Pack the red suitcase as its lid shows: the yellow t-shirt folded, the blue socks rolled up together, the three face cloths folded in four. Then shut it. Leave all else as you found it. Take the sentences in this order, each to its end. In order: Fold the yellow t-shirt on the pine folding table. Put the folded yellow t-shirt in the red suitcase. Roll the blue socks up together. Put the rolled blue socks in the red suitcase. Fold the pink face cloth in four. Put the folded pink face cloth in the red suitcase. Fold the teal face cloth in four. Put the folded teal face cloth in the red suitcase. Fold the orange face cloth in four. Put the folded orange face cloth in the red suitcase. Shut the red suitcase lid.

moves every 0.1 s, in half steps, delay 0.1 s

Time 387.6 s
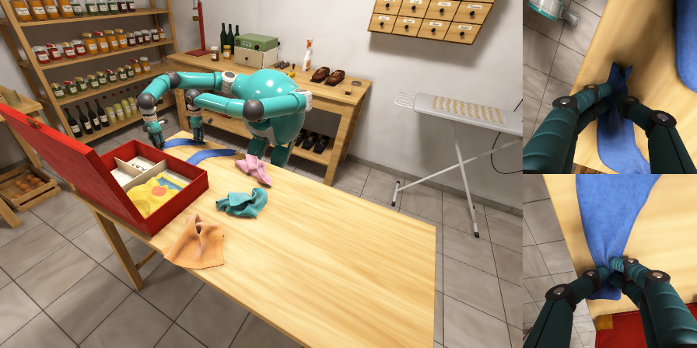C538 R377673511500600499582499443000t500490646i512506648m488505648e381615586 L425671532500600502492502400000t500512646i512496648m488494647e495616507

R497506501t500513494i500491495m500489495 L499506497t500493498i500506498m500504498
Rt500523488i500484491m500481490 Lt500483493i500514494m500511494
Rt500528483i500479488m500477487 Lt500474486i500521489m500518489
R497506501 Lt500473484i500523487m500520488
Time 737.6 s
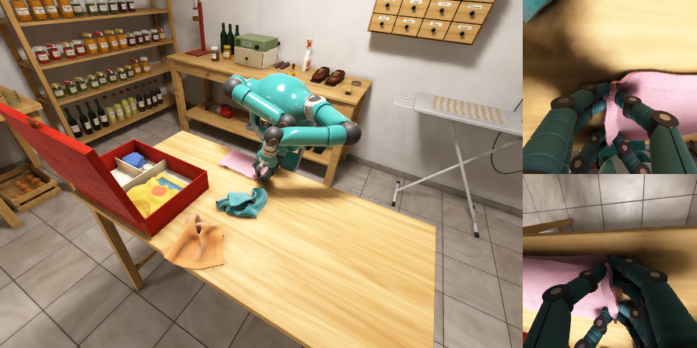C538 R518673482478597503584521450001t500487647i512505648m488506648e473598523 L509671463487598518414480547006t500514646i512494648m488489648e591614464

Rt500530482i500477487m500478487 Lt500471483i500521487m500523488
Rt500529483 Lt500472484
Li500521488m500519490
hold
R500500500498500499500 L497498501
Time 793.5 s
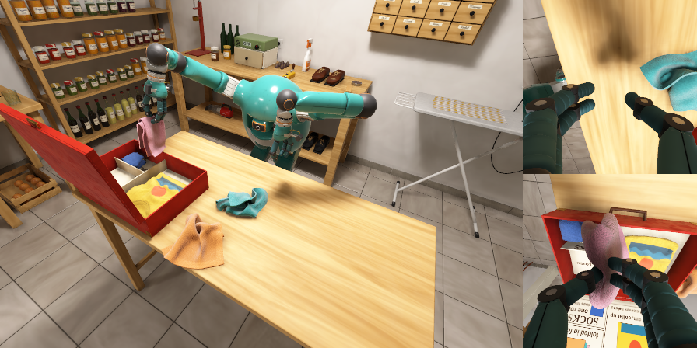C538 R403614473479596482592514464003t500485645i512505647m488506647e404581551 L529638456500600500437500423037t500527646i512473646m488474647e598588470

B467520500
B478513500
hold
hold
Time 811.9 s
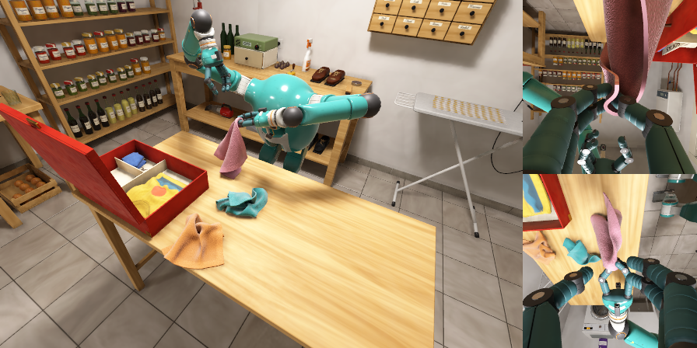C538 R462588490527594477551506586041t500470645i512528647m488528646e423577559 L485612480420537546450500413000t500508646i512495647m488494648e603587474

R485492508495500487500 L504478497492500485500
R485496508495500487500 L503478499492500485500
R483500508495500487500 L504478497490500484500
R483502508495500487500 L504478497490500484500e488480508
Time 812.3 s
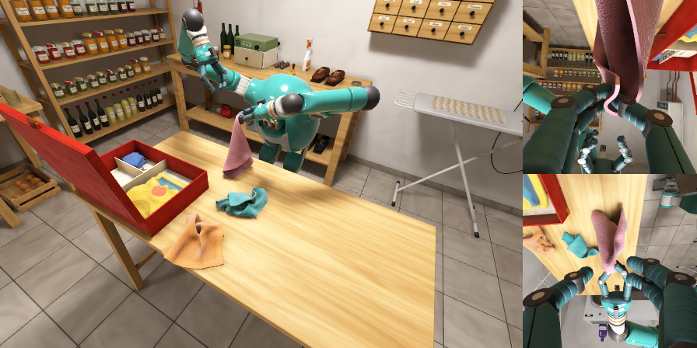C538 R460587492535590474551504586041t500470645i512528647m488528646e420579561 L486608479424548543451500413000t500508646i512495647m488494648e602582476

R485502508492498488500 L504478497492500485500e485484504
R485504508493498486500 L504480497492500485500e484482506
R485506508493498486500 L503478499492500485500e481480507
R482506509495500487500 L501478498492500485500e480482506
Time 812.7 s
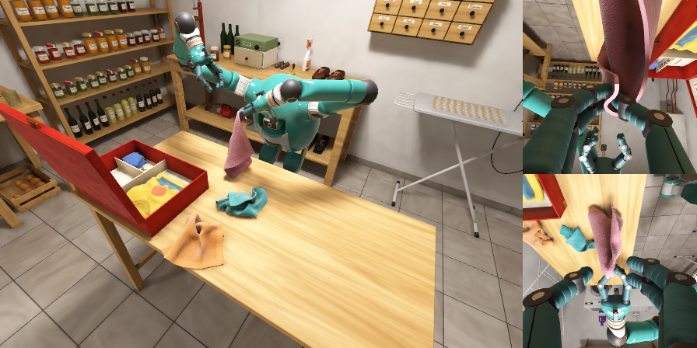C538 R456587493544585471551503586041t500470645i512528647m488528646e414583566 L487604478430559540451500413000t500508646i512495647m488494648e599578478

R484506510495500487500 L501480498492500485500e478484505
R483508508493498486500 L503480499490500484500e478484505
R485510508493498486500 L501480498490500484500e475482506
R485510508493498486500 L501480498492500485500e473482505
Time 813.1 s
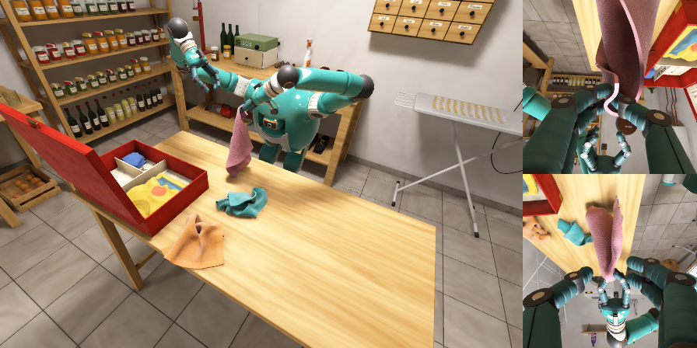C538 R453589495553578467551502586041t500470645i512528647m488528646e409588571 L488600478437569535451500413000t500508646i512495647m488494648e595575479

R486512507495500487500 L501480498492500483500e473486505
R486510507495500487500 L504482497492500483500
R486512507493498486500 L503482499492502485500
R486512507493498486500e484518530 L501482498490502484500e472486507
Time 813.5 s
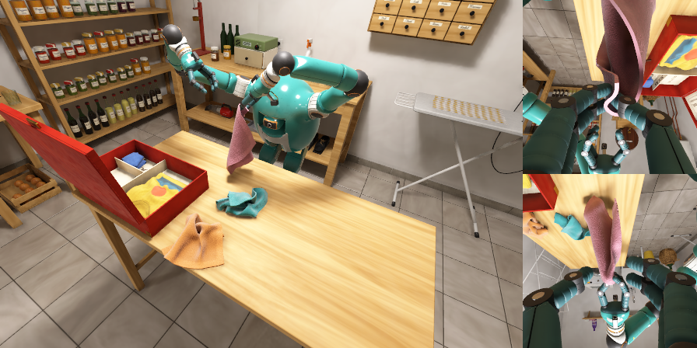C538 R451591497560571464550501586041t500470645i512528647m488528646e405593576 L488596477446578531451500413000t500508646i512495647m488494648e589571480

R486514507493500486500 L501482498490500484500e469490505
R489516506493500486500 L501484498492500485500e471490506
R489518506493498486500 L503484499492500485500e470488508
R489518506492498485500 L501484498490500484500e470488508
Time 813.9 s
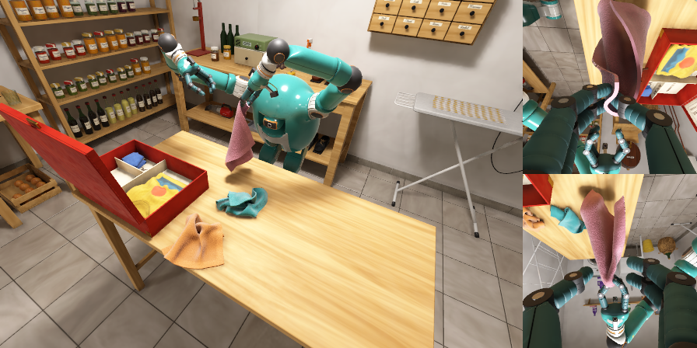C538 R448594498568563461550500587041t500470645i512528647m488528646e402598582 L489593476455586525450500413000t500507646i512495647m488494648e583568482

R489524506490500484500 L501486498490500484500e467490509
R490528507490500484500 L501486498492500485500e467490509
R491532505492500485500 L502484501492500485500e466490511
R489536504492500483500 L502484501492500483500e466490511
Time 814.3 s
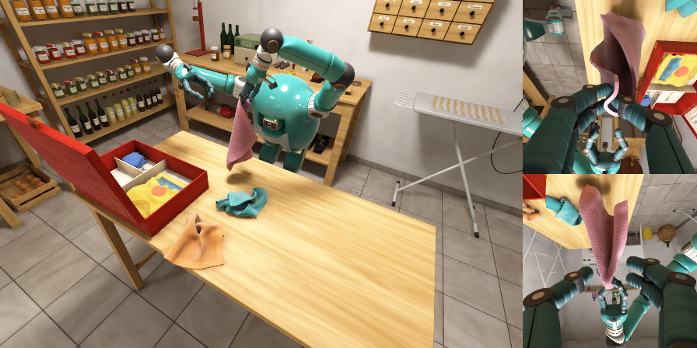C538 R446599499574552458549500587041t500470645i512528647m488528646e399603589 L489589476465592519451500413000t500507646i512495647m488494648e576566484

R489540504492500483500e489540528 L503486499491500482500e464492510
R491540505492500485500e489546524 L501488498490500484500e466492511
R492542503492500485500e492546523 L501490498492500485500e467494513
R494532504492500488500e493536519 L500490500492500488500e472494513
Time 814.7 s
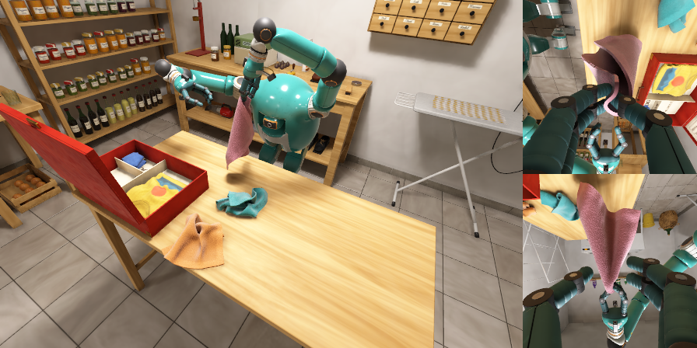C538 R444607500580540455549500587041t500470645i512528647m488528646e396611595 L490587475477596513451500413000t500507646i512495647m488494647e569564486

R496524503495500491500e496528514 L502492501495500491500
R497512501
hold
R500500500500500500500 L500500500
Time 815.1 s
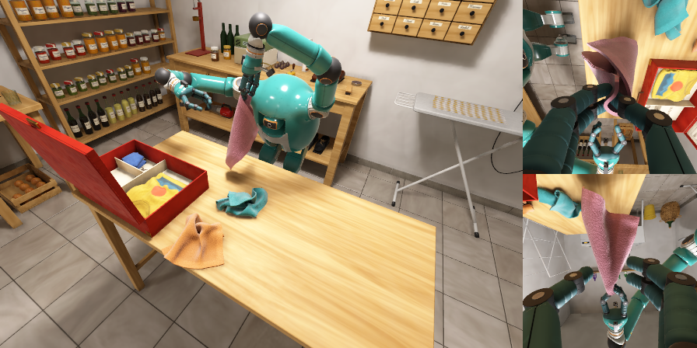C538 R444611501582534454549500587041t500470645i512528647m488528646e395617598 L491585476482598510451500413000t500507646i512495647m488494647e564563488

R500500500
hold
hold
hold
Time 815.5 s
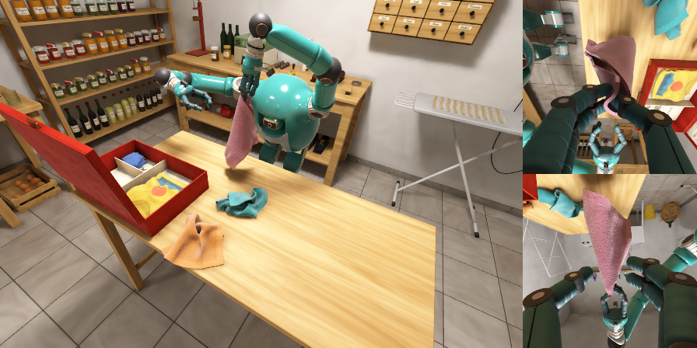C538 R444611501582534453550500587041t500470645i512528647m488528646e395617598 L491585476482598510451500413000t500507646i512495647m488494647e564563488

hold
hold
hold
hold
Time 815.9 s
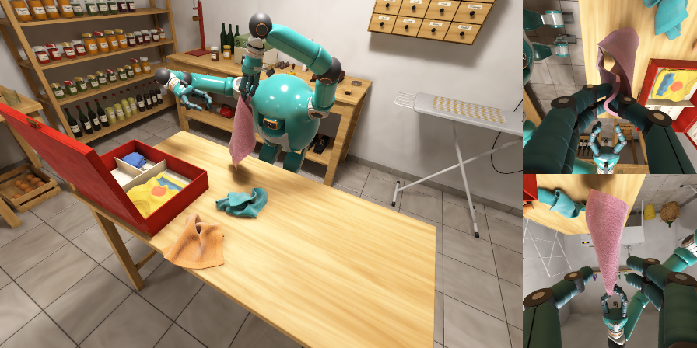C538 R444611501582534453550500587041t500470645i512528647m488528646e395617598 L491585476482598510451500413000t500507646i512495647m488494647e564563488

hold
hold
hold
hold
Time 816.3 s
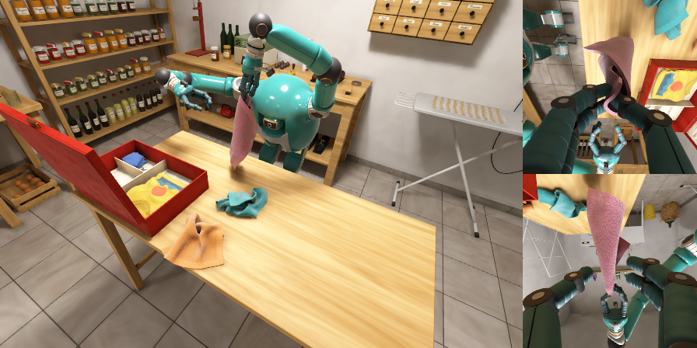C538 R444611501582534454550500587041t500470645i512528647m488528646e395617598 L491585476482598510451500413000t500507646i512495647m488494647e564563488

hold
hold
hold
hold
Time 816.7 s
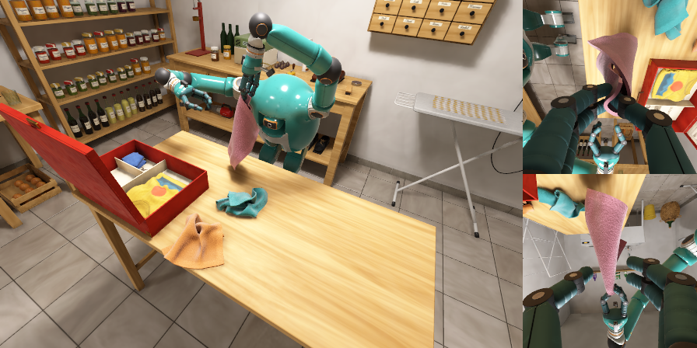C538 R444611501582534454550500587041t500470645i512528647m488528646e395617598 L491585476482598510451500413000t500507646i512495647m488494647e564563488

hold
hold
hold
hold
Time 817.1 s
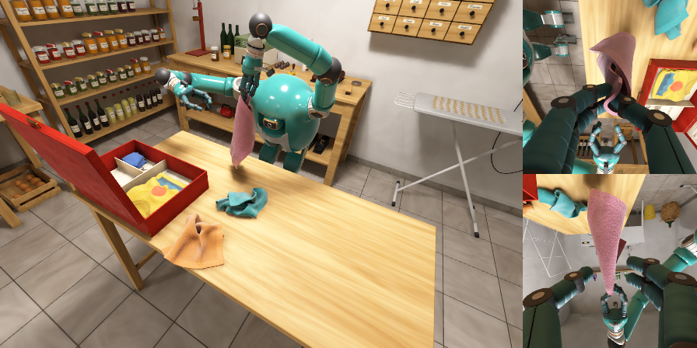C538 R444611501582534454550500587041t500470645i512528647m488528646e395617598 L491585476482598510451500413000t500507646i512495647m488494647e564563488

hold
hold
hold
hold
